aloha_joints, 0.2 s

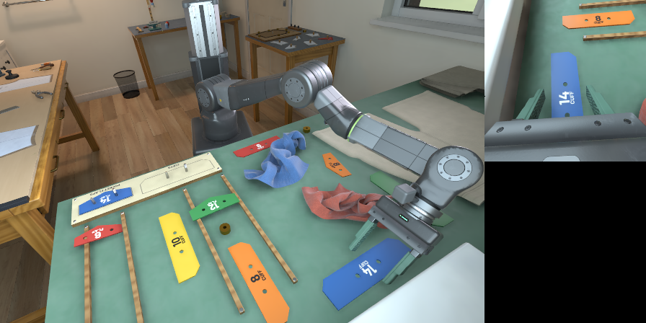R joints -32 79 19 -41 93 -74, 786 225 813, 21 -64 -74, -95 -31 0, 72. Torso joints 323. Base. Camera 1024 -43 1302, -78 10 -61, 18 98 -8
[-0.559, 1.373, 0.331, -0.708, 1.628, -1.297, 0.65, 0.323, 0.000, 0.000, 0.000]

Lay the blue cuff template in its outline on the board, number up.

[-0.559, 1.383, 0.346, -0.707, 1.609, -1.281, 0.65, 0.323, 0.000, 0.000, 0.000]
